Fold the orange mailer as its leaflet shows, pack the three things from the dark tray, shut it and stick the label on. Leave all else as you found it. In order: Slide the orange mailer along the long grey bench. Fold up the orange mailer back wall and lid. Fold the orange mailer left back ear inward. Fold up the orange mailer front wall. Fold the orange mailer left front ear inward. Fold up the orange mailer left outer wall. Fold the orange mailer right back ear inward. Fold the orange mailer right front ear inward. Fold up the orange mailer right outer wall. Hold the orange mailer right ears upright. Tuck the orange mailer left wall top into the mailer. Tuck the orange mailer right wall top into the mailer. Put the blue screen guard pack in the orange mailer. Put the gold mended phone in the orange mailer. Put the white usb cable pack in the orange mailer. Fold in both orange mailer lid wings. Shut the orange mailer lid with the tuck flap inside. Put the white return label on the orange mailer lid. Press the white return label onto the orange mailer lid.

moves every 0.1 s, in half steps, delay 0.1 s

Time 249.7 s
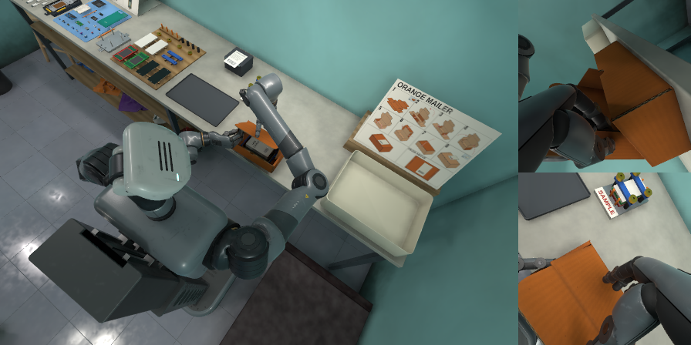C564 R519700396492584447523553582096t517487622i529605624m506607625r482607621e556666322 L497718405564510577423509563000t517460622i524445623m506444624r487444622e369706347

hold
L499500502496500503500t503492497i500504499
L498498504491500504500t501497499i500501500m500501500r500501500
L495498504490500506500t500501500i500499500m500499500r500499500
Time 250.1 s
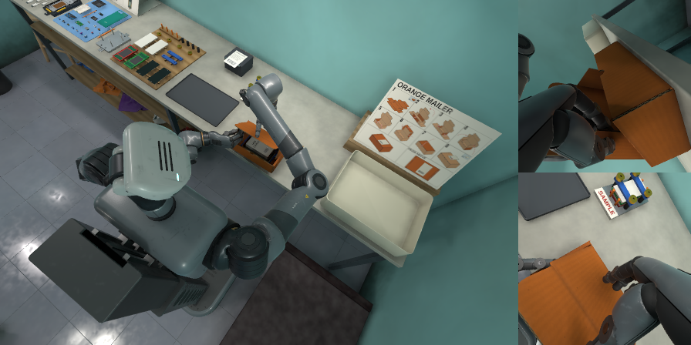C564 R519700396492584447522553582096t517487622i529605624m506607625r482608621e556666322 L497718405563512576423509563000t517460622i524445624m506444624r487444622e368706347

R500500500 L494498506490500506500
L497498505490500506500i500499500m500499500
L497496505490500506500
L495496504490500506500t500502500i500497500m500497500r500499499
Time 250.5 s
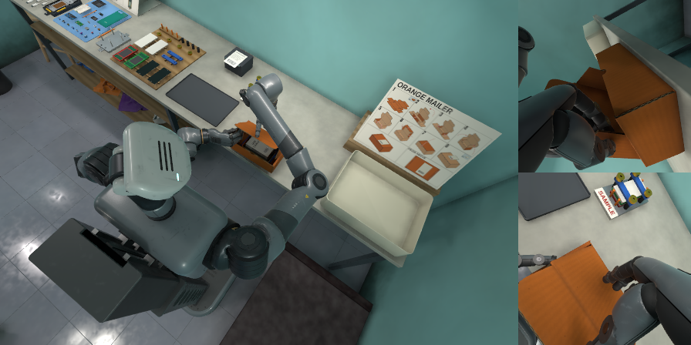C564 R519700396492584447522553582096t517487622i529605624m506607625r482607621e556666322 L496718405563521575422511562002t517462623i524444624m506442625r486441622e367703350

L495496504490500506500t500510500i501490500m500490499r499490499
L496498503t500516501i501485501m500485500r499488499
L499498502497500501500i501489501m500489500r499487498
Rt501500500 L500500500i501494501r499494499
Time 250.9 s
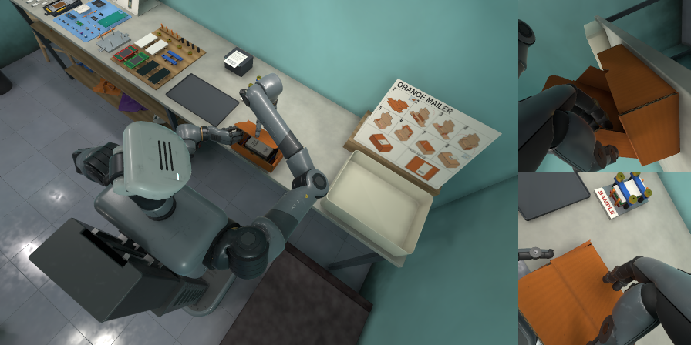C564 R519700396492584447522553582096t517487622i529605624m506607625r482607621e556666322 L495717406562527574422511561025t517473623i525432624m506431624r485431621e366702351

Lr500499500
Li500499500
hold
L499500497497500501500
L491496491487500507500
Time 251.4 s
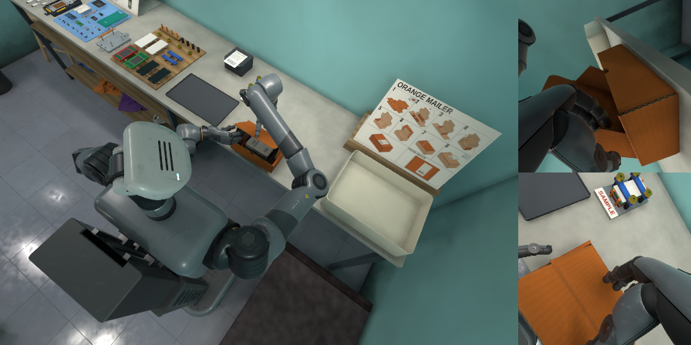C564 R519700396492584447522553582096t517487622i529605624m506607625r482607621e556666322 L495717406562527574422512561033t517478624i526429625m506428624r485428621e366702352

Rt500499500 L483492481478500515500e485484503
Rt500498499 L477490471471500520500e480476507
L471490470465500522500
Rt500498499 L460486485465500522500
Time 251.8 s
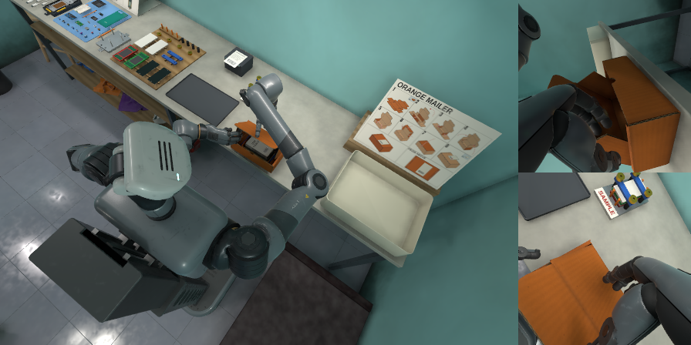C564 R519700396492584447522553582096t517486621i529605624m506607625r482607621e556666322 L491717401558546567420513559034t517478624i526429625m506428624r485428621e364699352

L448480504466500520500
L439476524469500519500e458368548
L435474540473498517500t500502500i500498500m500499500r500498500e469366536
Rt500501501 L450472555470496518500t500504500i500496500m500497500r500496500e493400535
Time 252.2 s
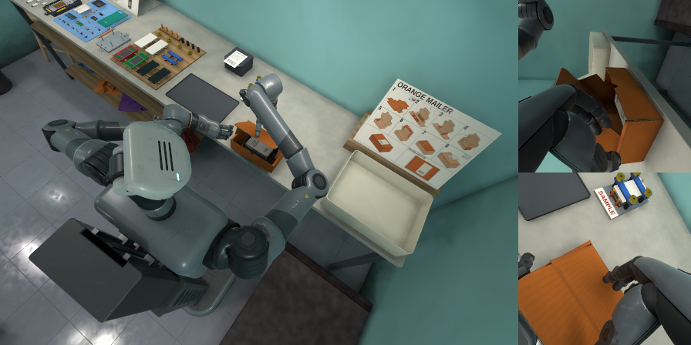C564 R519700396492584447522553582096t517485621i529605624m506607625r482607621e556666322 L479713403549569553418514556034t517478624i526429625m506428624r485428621e355678361

L472472564466494520500t500502500i500498500m500499500r500499500e517446544
Rt500502501 L490472565463492521500t500506500i501494500m500494500r500495500
L495478559463488523500t500501500i500499500m500499500r500499500
L503480549463488526500t500506500i501494500m500494500r499494500
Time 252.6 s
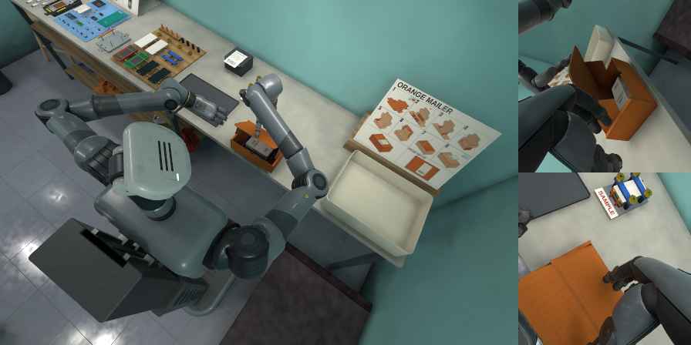C564 R519700396492584447522553582096t517486621i529605624m506607625r482607621e556666322 L473708415535586536413515548043t517483624i526424625m506424624r485424621e357663370

Rt501502501 L509484541463486526500t500501500i500499500m500499500r500499500
L517486536464486524500t500506500i501494500m500494500r499494500
L520490534463484526500t500501500i500499500m500499500r500499500
L525492530461480526500t500506500i501494500m500494500r499494500
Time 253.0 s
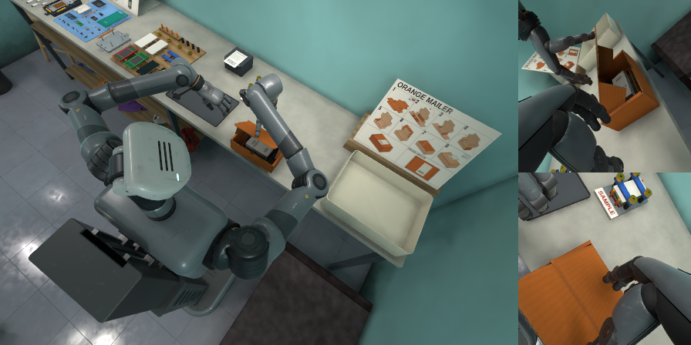C564 R519700396492584447522553582096t517487622i529605624m506607625r482607621e556666322 L475705424512599510406508533052t516487624i527419625m506419625r484419621e373666385

L528492529456476526500t500501500i500499500m500499500r500499500
L532492524452472526500t500506500i501494500m500494500r499494500
L537496520449466527500t500502500i500499500m500499500r500499500
Rt500502500 L542500516447460526500t500507500i501494500m500494500r499494500
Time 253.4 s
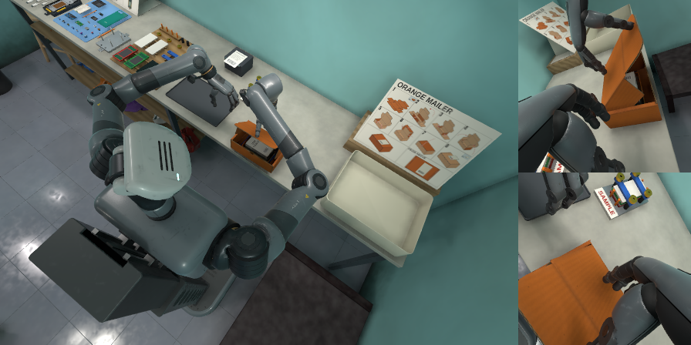C564 R519700396492584447522553582096t517487622i529605624m506607625r482607621e556666322 L481704429494596474401496511061t516491624i527414625m506415625r484415621e390668394

L541502513446456523500t500502500i500499500m500499500r500499500
R496510491513504498500 L538502509446456523500t500506500i501494500m500494500r499494500
R488520480526506494500 L536504508446456523500t500502500i500498500m500498500r500498500
R486526472533506493500t501502501 L538504505447456521500t501507500i501493500m500493500r499493500
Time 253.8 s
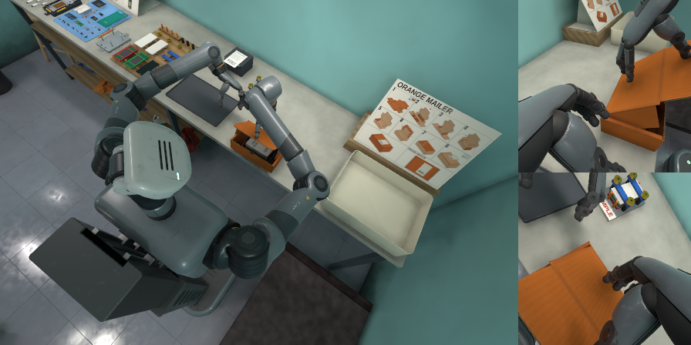C564 R518702395493589455525545586096t517488622i529605624m506607625r482607621e559669318 L489704430492576436404477484070t516496624i528410625m506410625r484410621e405669398

R486530472535506494500t501502501 L538504505449456522500t501503500i500498500m500498500r500498500e545500504
R488536473536506492500t501503501 L536506506448456524500t500507500i501494500m500493500r499493500e542500502
R487538474536504492500 L536508506449458522500t500509500i501492500m500491500r499491500e538502500
R487542477536502492500t500503501 L543516492465472515500i501492500m500491500e531510497
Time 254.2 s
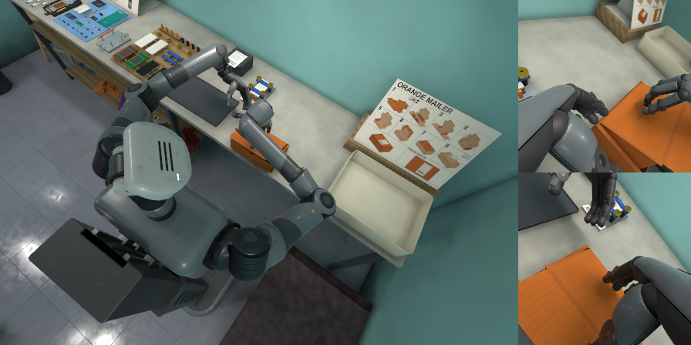C564 R516708391495597477530523593096t517488622i529605624m506607625r482607621e564675309 L497704430505550413416455470082t517502624i528404625m506405625r483404621e413669399

R489544478536502492500t500503501 L551526473485488506500e523516496
R493546480534502491500 L557532463e519518494
R493546483537500491500 L558534461
R497540489537498491500 L550532463
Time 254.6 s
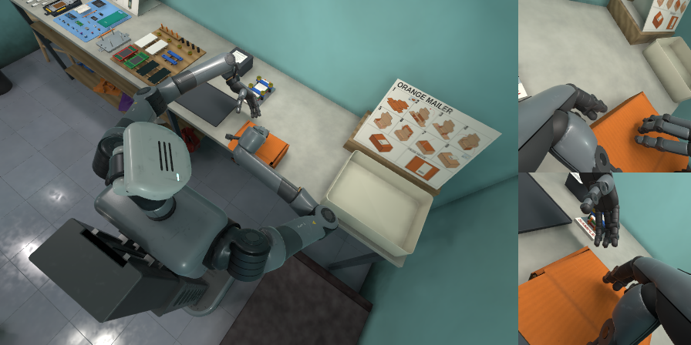C564 R513717387501600503532497595096t517490622i529605624m506607625r482607621e567683298 L508709424510540409421448468094t517508623i529398625m506398625r482398621e419672398

R499532493534498491500 L539526466
R503528499533496493500e503520456 L526520473
R503530499534496491500e502520455 L516516479
R506534501533496490500 L512514482
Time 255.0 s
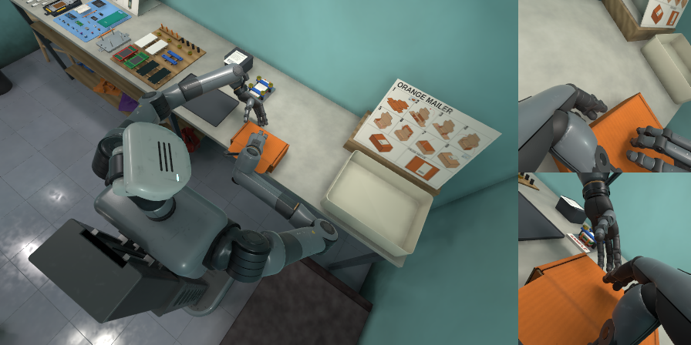C564 R513722387506595531528468590096t517489622i529605624m506607625r482607621e568690286 L516715417511540409421448468095t517509623i529398625m506398625r482398621e422676396

R506534501529498493500 L510512485
R499522490523498495500 L506508489
R490510476514500496500
R484496471 L501502503
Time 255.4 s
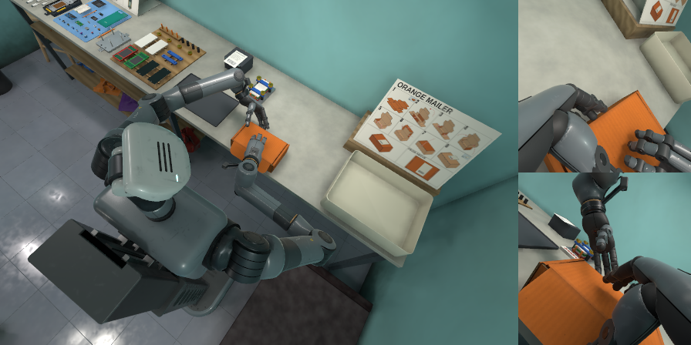C564 R513725386509589545526455585096t518489622i529605624m506607625r482607621e567693280 L517716414511540409421448468095t517509623i529398625m506397625r482398621e422677396

R481480469498500499500t500502500
R482466474487502502500e506488515
R489454487479502505500t500499499
R493450496477500505500t500497499
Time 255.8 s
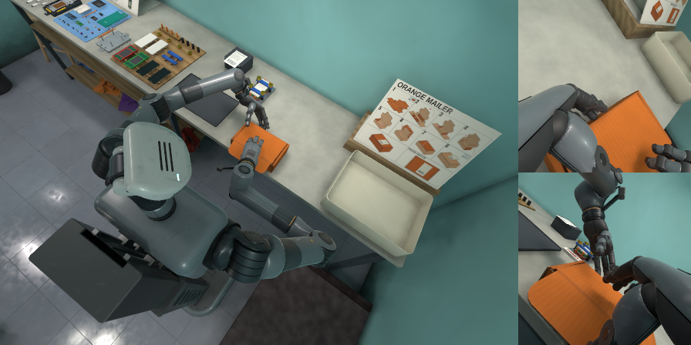C564 R509719380508591540527459587096t518492623i529605624m506607625r482607621e567693279 L517717415511540409421448468095t517509623i529398625m506397625r482398621e422677396

R497454501479500505500t500496500
R499470502487500502500t500496500
R500488500
hold
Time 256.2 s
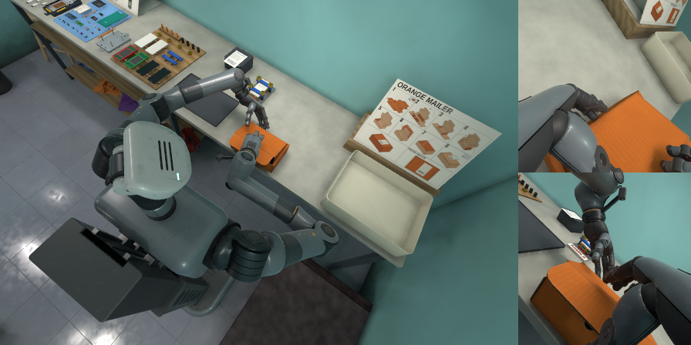C564 R509712380505596528528471592096t517487622i529606624m506607625r482607621e568689286 L517717415511540409421448468095t517509623i529398625m506397625r482398621e422677396

hold
R503498504503500499500
R505498507
R512500516503502499500
R518502526
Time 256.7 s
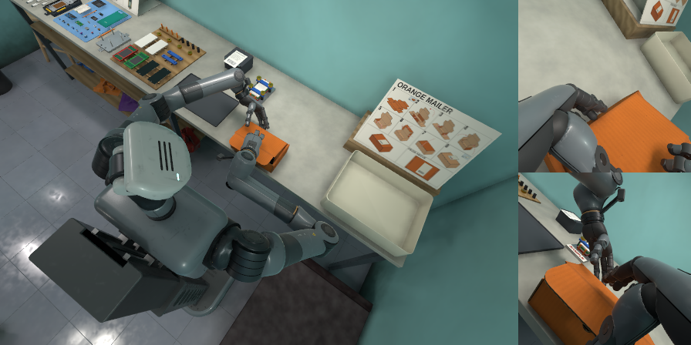C564 R509711380506595529528470591096t517487622i529606624m506607625r482607621e568689286 L517717415511540409421448468095t517509623i529398625m506397625r482398621e422677396

R519508528503500499500
R519512528
R520516529t500503501e503494504
R520518529503500499500t500506502 Lm500502500
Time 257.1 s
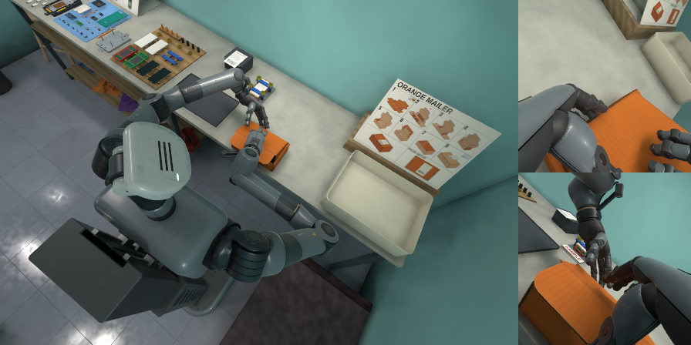C564 R513713386506595531528469591096t517482620i529606624m506607625r482607621e568689287 L517716415511541409421448467096t517509623i529398625m506395624r482396621e422677396

R522516530504500500500t499508503 Lm500503500
R521512532505500498500t500511504 Lm500504501r500503501
R523506533505500498500t500511504 Lm500505501r500504501
R521500532505500498500t500509503
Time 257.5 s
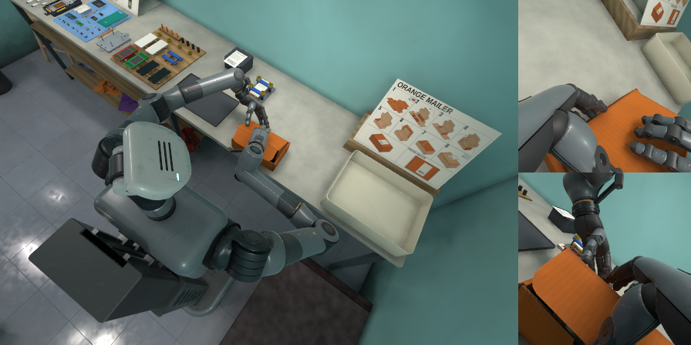C564 R516716392507594533528467590096t517484621i529606624m506607625r482607621e568689287 L517716415511541409421449467096t517508623i529398625m506395624r482396621e422677396

R520498529502500501500t500508503 Lm500505501
R517496527497500501500 Lm500505501r500503500
R510496519496500500500t500509503 Lt497499500r500503500
Lt496498500
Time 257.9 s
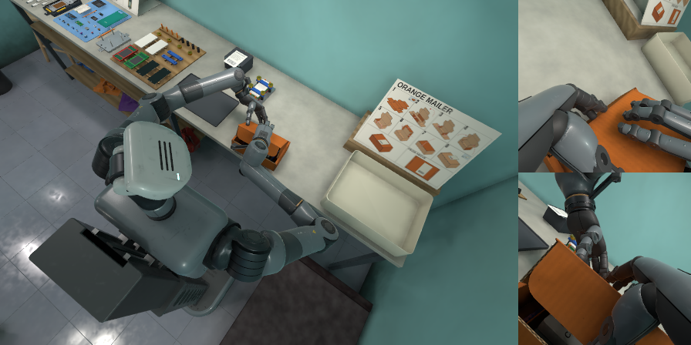C564 R521716398507594532528467590096t517487622i529606624m506607625r482607621e568688290 L517716415511541409421448467096t519510623i529398625m506397624r482398621e422676396

Lm500504501
Rt500505501
Rt500504501 Lt496497501
Rt500503501 Lt496496501r500502501
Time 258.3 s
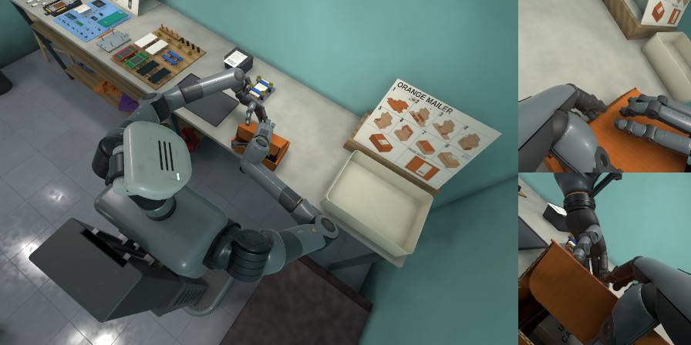C564 R521717399507595532528468590096t517490623i529606624m506607625r482607621e568687290 L517716415511540409421448467096t518510622i529398625m506398625r483399621e422676396

R501494498504496500500t500502501 L497504494503498495500t497496501i500502500
R500492496513490498500e511494479 L492508493507492488500t498495501i500501500m500501500r500501500
R499490490518490496500t499503501 L490510490511488481500t499490503i500502501m500502500
R496490486520494497500 L488514489515490476500m500501500
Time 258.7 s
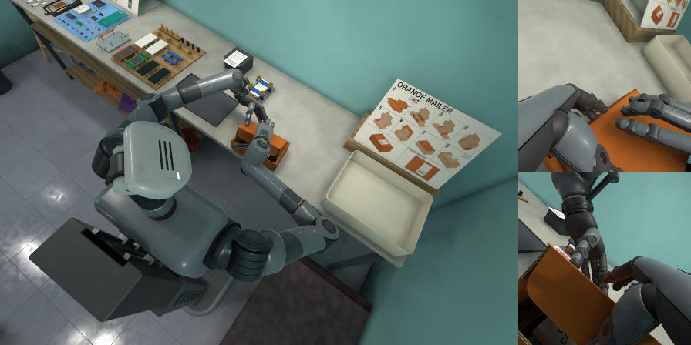C564 R521715398506592538524462589096t517488622i529606624m506607625r482607621e569687286 L517717415517543411420453462094t518509623i528400625m506398625r483400621e415679395

R494492485518496496500t499503501 L489514487519492474500t499491502i500502501m500502500r500501500
R496494486515498497500 L491514488520494477500
R498496492510500499500 L493512492513496484500
Lr500501500
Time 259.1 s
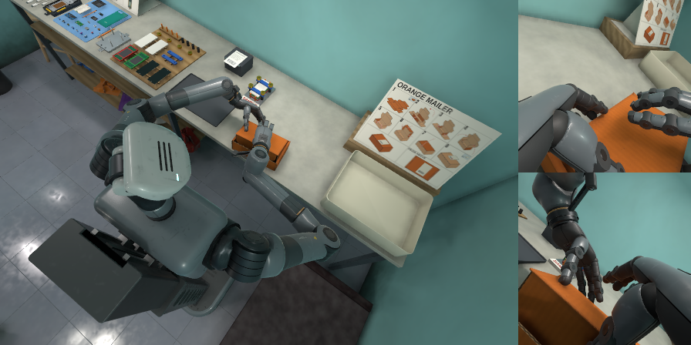C564 R520714396507588548521452585096t517486622i529606624m506607625r482607621e569690282 L515719413528549418416471454089t519504625i528401626m506397624r483400621e406683393

R500498500
hold
Rt500506502 Lr500501500
R499500497496498500500
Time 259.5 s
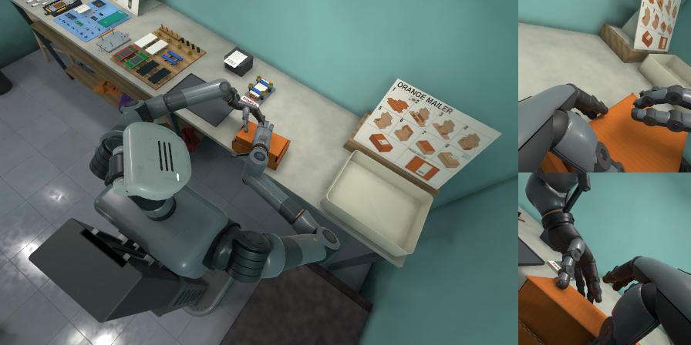C564 R519714395507587549521451584096t517486621i529606624m506607625r482607621e569690281 L515719413530550419416474453088t519503625i528401626m506397624r483401621e405684392

R495502488486496501500t500507502i500499500r500499500
R493504480477496504500t500505502i500498501m500499500r501494500
R496508475473496504500i500498501m500496500r500496500
R498508470475496504500t500499500 Lr500502500
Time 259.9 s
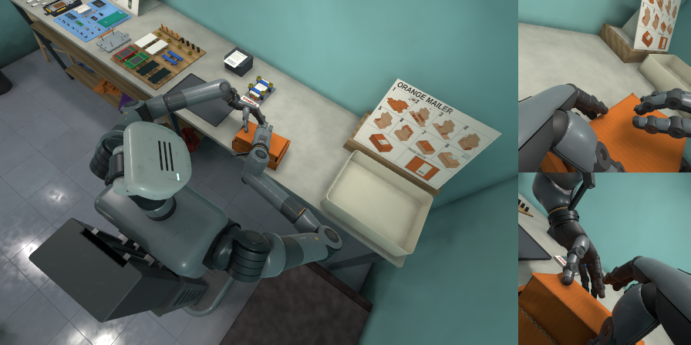C564 R518715392504592539520461590096t517491623i529603625m506606625r482603621e571686282 L515719413530550419416474452087t519502625i528401626m506397624r483401621e405684392

R500508470477498505500t500501500m500501500
R502510471477498504500i500498500m500497500r500498500
R504510472480498503500t500508502i500497501m500498500r500495500e512474500
R503512479482498504500t500502501i500499500m500499500r500499500e509480500 Lr500502500
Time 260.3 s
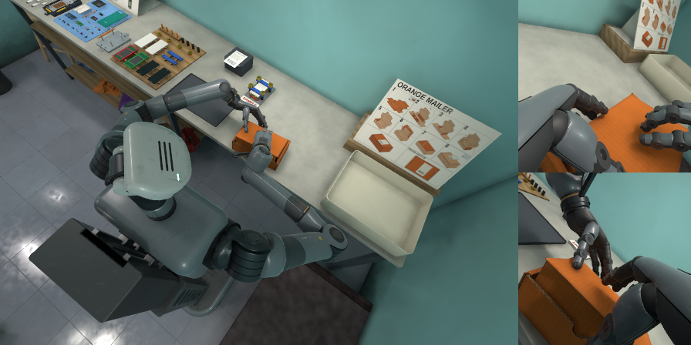C564 R518717385501597522519478596092t517492623i528599626m506603625r482602621e573682281 L515719413530550419416474452086t519502625i528401626m506397624r483402621e405684392

R498518487486500504500t500502500i500500499m500496500r500497500e500496504
R496526495492500502500i500500499r500496500e495506504
R496532498493500501500i500500499 L499502497
R498532499i500501499m500496500r500497500
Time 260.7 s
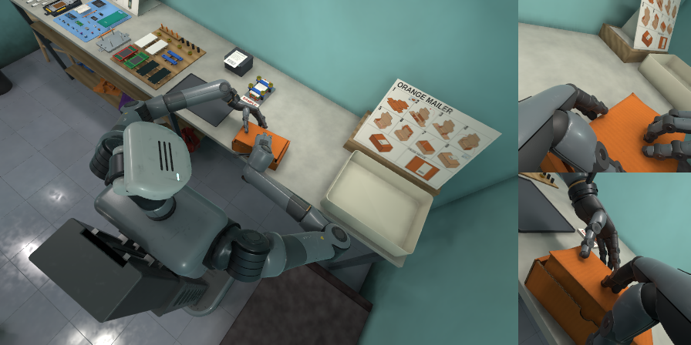C564 R518720383499599515519486597087t517495624i528597626m506599625r483598621e573681282 L515720413530550419416475452083t517499625i528401626m506398624r483403621e405684392

R498528499i500502498m500496500
R499520497t500499500i501505499m500499500
R499516497t500514502i500495500m500494500
Rt501531502i499484502m500488501
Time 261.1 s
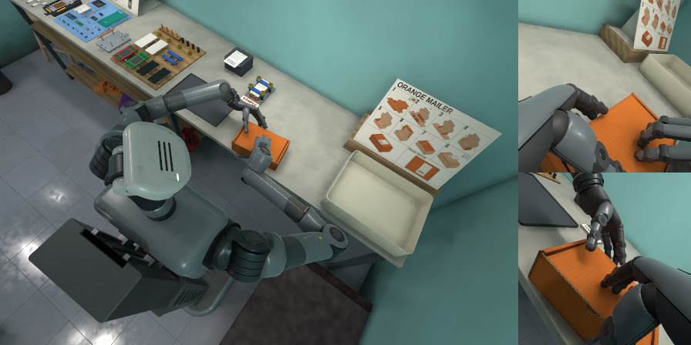C564 R518724382500599514519486597087t517496624i528599626m506600624r483595621e573683281 L515720413531551419416475452083t517499625i528401626m506398624r483403621e404684392

Rt501540499i498478501m500484501
Rt501530497
Rt501518495i499482499m500487500
Rt499478498i499494497m500489500r501488500
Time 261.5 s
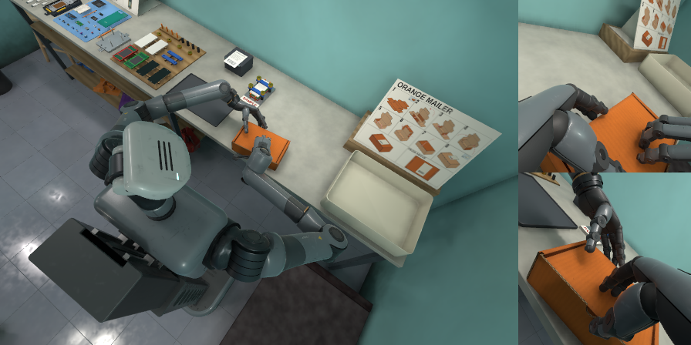C564 R518724383500599516518485597042t518531625i527588627m506592624r483595621e572684282 L515720413530550419416475452083t517499625i528401626m506398624r483403621e404684392

Rt499466497i500501497m500495500r501493500
Rt499461497i501509498m500504501r500502500
Rt500481499i501512499m500506501
Rt500496500i501507500m500507501
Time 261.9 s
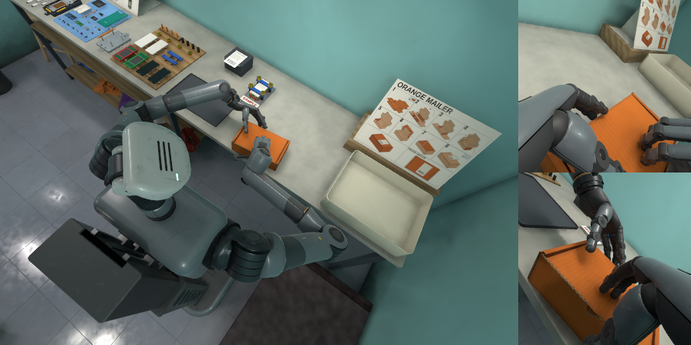C564 R518724383500599515518485597075t517498622i527590624m506589624r483591622e572684281 L515720413530550419416475452083t517499625i528401626m506398624r483403621e404684392

Rm500507502
Rt500503501m500507502
Ri500500501m500507502
Rm500508502
Rm500509502
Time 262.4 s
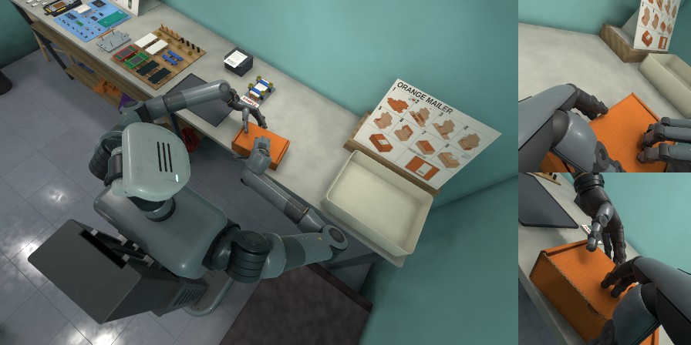C564 R518724382500599515518485597077t517499624i528594625m506591624r483594621e572684281 L515720413531551419416475452084t517499625i528401626m506397624r483403620e404684392

hold
Rm500510502
Rm500510502
Rm500510502
Rm500510501
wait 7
Rm500506501
hold
hold
Rm500505501
hold
hold
hold
hold
Rm500504501
Rm500504500
hold
hold
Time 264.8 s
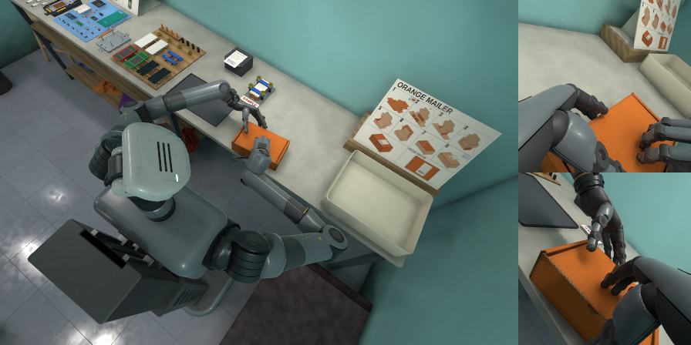C564 R518724382500599515518485597079t517499624i528594625m506596624r483594621e572684281 L515720413531551419416475452084t517499625i528401626m506397624r483403620e404684392

Rm500503501
hold
hold
Rm500502502
hold
hold
hold
Rm500502501
hold
hold
hold
hold
hold
Rm500501502
hold
hold
Rm500501501
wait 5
R502490496 L495476518
R505464491 L488450534
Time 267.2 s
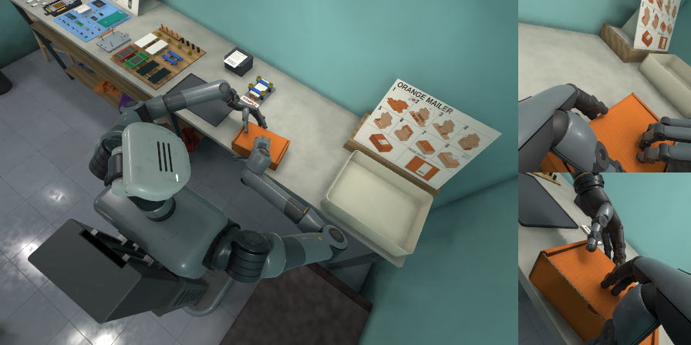C564 R518724382499599514519486597079t517499624i528594625m506596625r483594621e573683281 L515718414530550419416474453083t517499625i528401626m506398624r483403621e404683392

R515438485m500499500 L473430538t500499500r500499501e486466513
R523428474m500499499 L458422527t500498500i500501500m500501500e471460512
R530428466m500499499 L451416523501500498500t500506498i500498499m500502500e466460509
R539434466500496500500t500497500i500503500m500502499r500503500 L447422526503498499500t500506499i500496499m500501500r500498500
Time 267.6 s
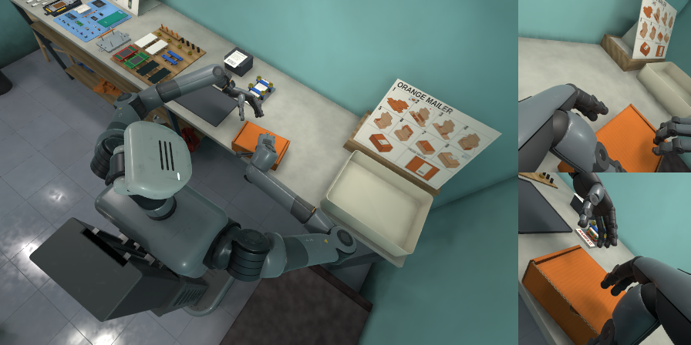C564 R521712378499599513519488597079t517499624i528594625m506595625r483594621e576677279 L508704420530551419416475452080t517498625i528402626m506400625r483402621e401678394

R566460470502476501500e523424417 L433446539520490504500t500507499i500499499
R590484474504456500500t500497500i500503500m500503500r500504500 L419470549537480511500t500505499i500500499m500498500r500497500
R598492471507448499500t500497500i500503500m500503500r500503500 L413480551543476512500
R594494469507448499500i500502500 L417482548544476510500t500503499i500497500m500497500r500498500
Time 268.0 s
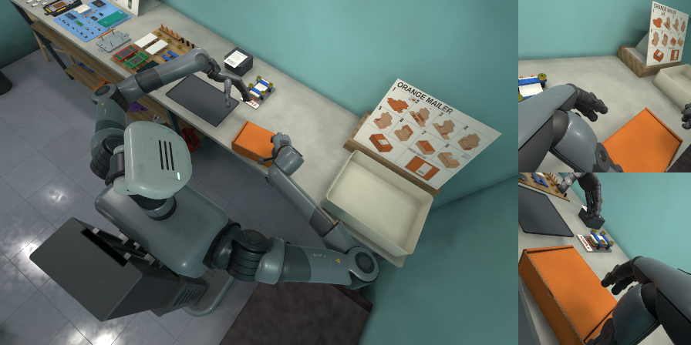C564 R537705372496599514497486599085t517496624i528598625m506598625r483598622e580662262 L493695429535566434423481440090t517506624i528401625m506400625r483400621e388668393

R585494469506452501500t500496500i500503500m500504500r500504499 L425486546540476510500
R575494470506458501500e489454462 L431490542535480510500m500499500
R571496470504460500500i500502500m500503500r500503500e493492476 L434490542534480509500t500502500i500499500m500499500r500498500
R573498462504456500500t500497499i500503499m500503500r500504500e497520485 L429488543538478509500m500499500
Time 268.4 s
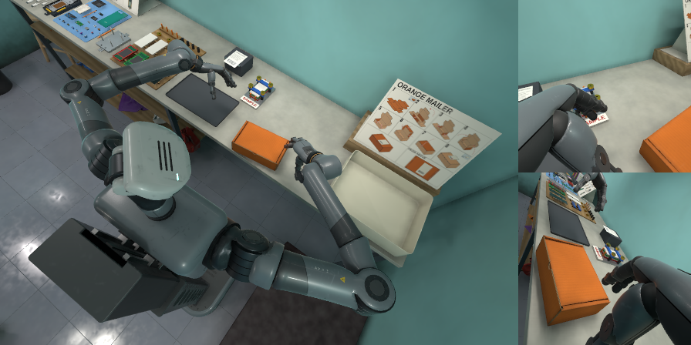C564 R556703365489598518461480590094t516491623i529602625m506602625r482602621e578646247 L475692441538586466437497423095t516509623i529398625m506398625r482398622e370655384

R575496459506450501500t500498500i500502500r500502500 L423486545542476511500
R576498457506450501500t500496499i500504499m500504500r500504500 L417486548545474513500t500501500m500498500r500498499
R568498462504452500500 L416488550545474513500t501500500m500499500r500499500
R546500475502468501500r500502500 L424488547542478511500t500502500i500497499m500497500r500498500
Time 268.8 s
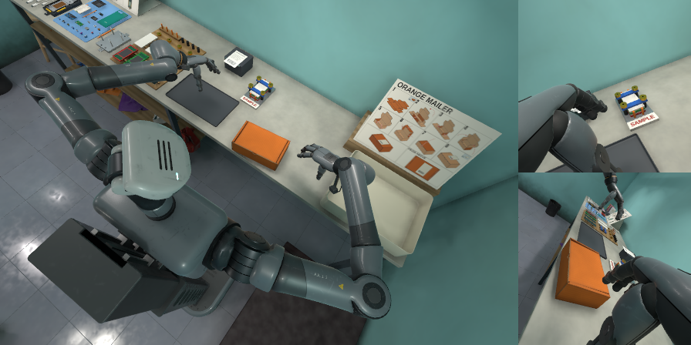C564 R570702357483597519436475573096t516488622i529605624m506606625r482606621e578651247 L460690451534594498449516415096t516511623i529398625m506396625r482396621e362643376

R516502491499486502500 L435490540536480508500
L440492535534482509500t500501500m500499500
R496502498 L442494535532482508500t500502500i500498500m500499500r500499500
L441496536532482508500m500499500r500499500e503474486
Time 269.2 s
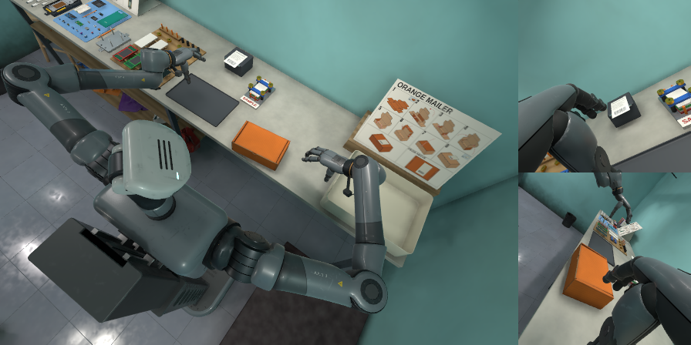C564 R574702355481597518429474565096t516487622i529606624m506607625r482607621e579655249 L444687462524592531461538416096t517512622i529395624m506394625r482394621e360627368

L455498528526486507500
L478496515i500499500
L494500503
hold
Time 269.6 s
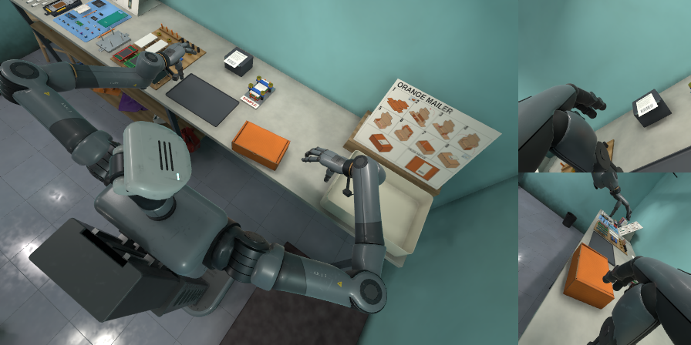C564 R574702355481597517429474566096t516487622i529606624m506607625r482607621e579655249 L438687466519588543465547419096t517513622i529393623m506393625r482393621e360626367

hold
R500500500
hold
Lr500501500
Lr502520501
Lr504552487
Lr505562458
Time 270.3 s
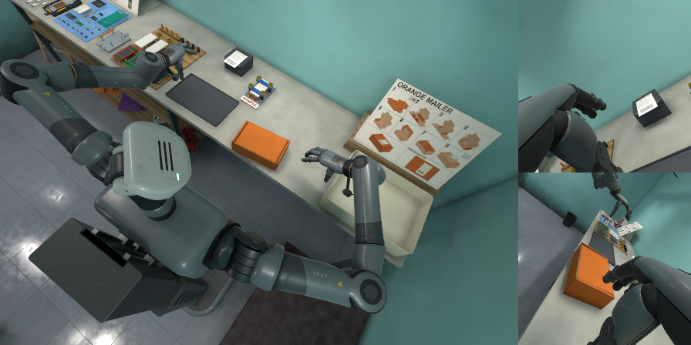C564 R574702355481597517429474566096t516487622i529606624m506607625r482607621e579655249 L438687466519588543465547419096t517513622i529394623m506393625r483407622e360626367

Lr503541448
Lr500514462
hold
Lr500500495
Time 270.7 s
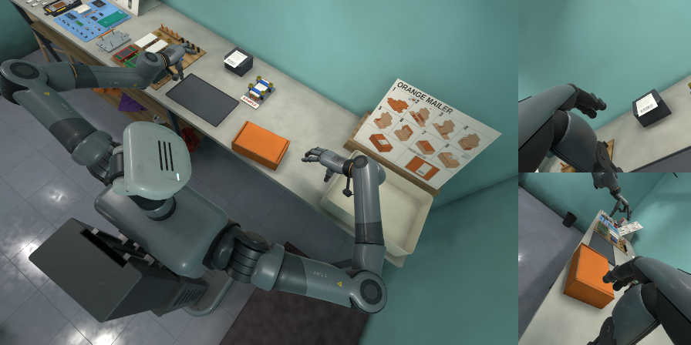C564 R574702355481597517429474566096t516487622i529606624m506607625r482607621e579655249 L438687466519588543465547419096t517513622i529394623m506393625r487460570e360626367

B501500500
B510500498
B525500494
B539500489
